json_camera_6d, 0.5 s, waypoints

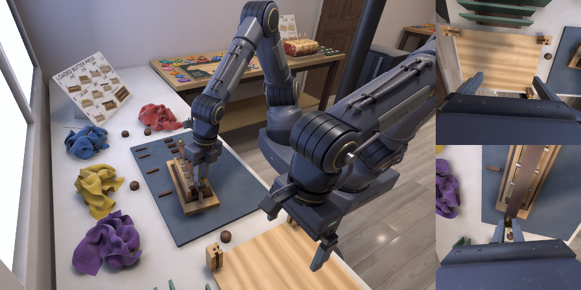R -53 99 783, -12 86 50, 70 -28 65, 15. L 143 176 483, -2 81 58, -48 -52 71, 110. Base. Camera 1486, 2 -81 -58
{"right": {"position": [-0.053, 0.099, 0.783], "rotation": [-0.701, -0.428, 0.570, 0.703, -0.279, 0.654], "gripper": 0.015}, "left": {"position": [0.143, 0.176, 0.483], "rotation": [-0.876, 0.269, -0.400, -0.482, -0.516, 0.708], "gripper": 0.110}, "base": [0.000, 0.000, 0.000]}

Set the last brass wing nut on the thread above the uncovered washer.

{"right": {"position": [-0.056, 0.102, 0.784], "rotation": [-0.701, -0.428, 0.571, 0.711, -0.363, 0.602], "gripper": 0.000}, "left": {"position": [0.143, 0.176, 0.483], "rotation": [-0.876, 0.268, -0.400, -0.482, -0.514, 0.710], "gripper": 0.110}, "base": [0.000, 0.000, 0.000]}
